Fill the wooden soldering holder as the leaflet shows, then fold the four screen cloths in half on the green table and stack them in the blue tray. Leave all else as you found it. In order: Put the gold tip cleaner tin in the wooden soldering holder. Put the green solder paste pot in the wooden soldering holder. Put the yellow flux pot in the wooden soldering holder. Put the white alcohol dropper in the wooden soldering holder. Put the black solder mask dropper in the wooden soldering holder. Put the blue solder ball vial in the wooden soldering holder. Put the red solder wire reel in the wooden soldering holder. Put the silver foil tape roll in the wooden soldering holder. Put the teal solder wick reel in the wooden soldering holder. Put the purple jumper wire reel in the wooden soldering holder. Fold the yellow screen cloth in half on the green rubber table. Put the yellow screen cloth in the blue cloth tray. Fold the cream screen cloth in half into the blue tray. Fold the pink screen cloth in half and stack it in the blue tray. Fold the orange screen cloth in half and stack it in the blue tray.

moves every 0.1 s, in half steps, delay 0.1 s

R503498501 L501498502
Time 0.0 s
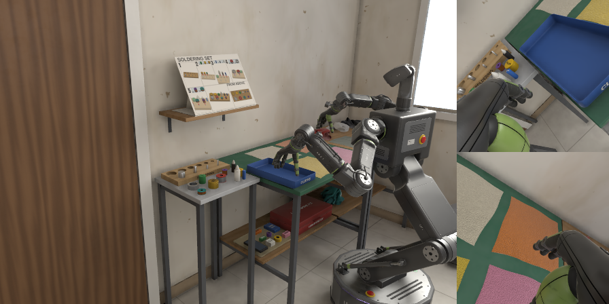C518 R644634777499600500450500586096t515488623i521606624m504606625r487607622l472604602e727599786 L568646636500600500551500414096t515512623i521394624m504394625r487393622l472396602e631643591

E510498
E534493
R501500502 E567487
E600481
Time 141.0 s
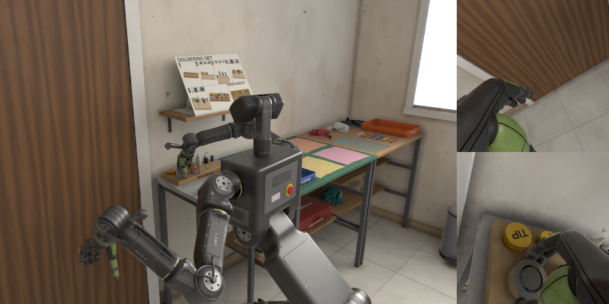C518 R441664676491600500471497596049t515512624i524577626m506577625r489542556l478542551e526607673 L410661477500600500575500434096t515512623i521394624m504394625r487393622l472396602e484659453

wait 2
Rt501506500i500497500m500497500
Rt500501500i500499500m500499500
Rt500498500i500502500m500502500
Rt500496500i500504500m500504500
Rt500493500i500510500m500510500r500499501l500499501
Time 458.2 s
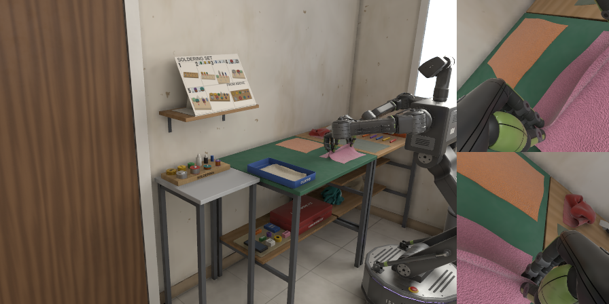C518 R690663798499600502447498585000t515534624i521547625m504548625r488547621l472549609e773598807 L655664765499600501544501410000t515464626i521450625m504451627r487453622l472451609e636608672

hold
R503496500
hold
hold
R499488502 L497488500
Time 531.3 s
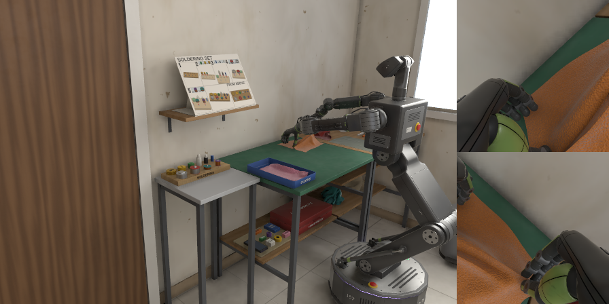C518 R640655850500600500425500566000t515537625i522551626m504551627r487547622l472549610e733598815 L603673825490599514556517419050t515486624i521421626m504421625r487421622l473418610e610616722

R500484500
R500486500
R501486498 Lt499499500
R500488497
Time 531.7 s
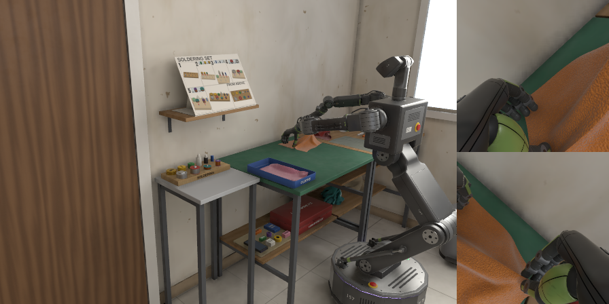C518 R640652850500600500425500566000t515537625i522551626m504551627r487547622l472549610e732596815 L603674825490599514556517419047t516483624i521421626m504421625r487421622l473418610e610616722

R501492498 Lt498501500
hold
Lt497502500
Lt497503501
L500498497r500499500
L500494497t497505500i500499500m500499500r500498500l500499500
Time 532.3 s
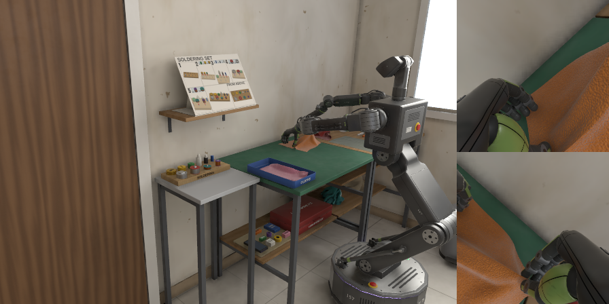C518 R639651850500600500425500566000t516537625i522551626m504551627r487547622l472549610e732596815 L603673825490599514556517419047t516483625i521421626m504421625r487421622l473418610e610616722

L500492497t496505500
R501496498 L501486496t497504500
L501478496t500501500
L501474496t502499500
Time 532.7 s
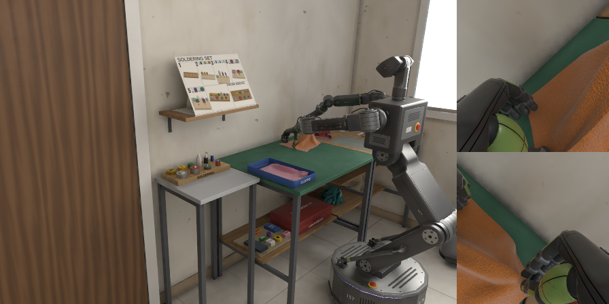C518 R640651851500600500425500566000t515537625i522551626m504551627r487547622l472549610e733596815 L603671825490599514556517419053t513488625i521420626m504420625r487419622l473417610e609615722

L502474497
L505480497497502498500
L511486493495502496500
L516492492494504495500
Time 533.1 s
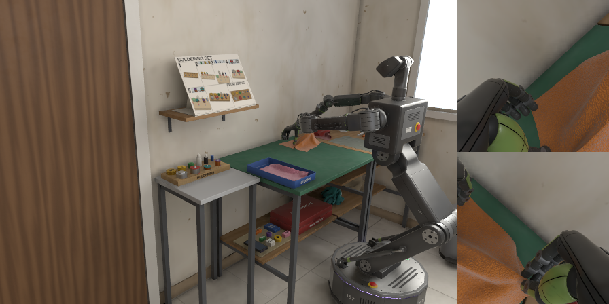C518 R640651851500600500425500566000t515537625i522551626m504551627r487547622l472549610e733596815 L604667824491599513555515418052t514487625i521420626m504420625r487419622l473417610e608613722

L519496492489506494500
L522498492489506494500
L522500492491504493500
L516504492492504494500
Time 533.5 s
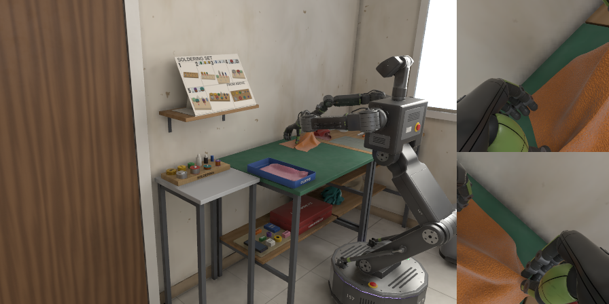C518 R640651851500600500425500566000t515537625i522551626m504551627r487547622l472549610e733596815 L608667823496600506553508415052t514487625i521420626m504420625r487419622l473417610e609612723

L512508494494504498500
L509510495496502499500
L505506497
L501502496498500499500
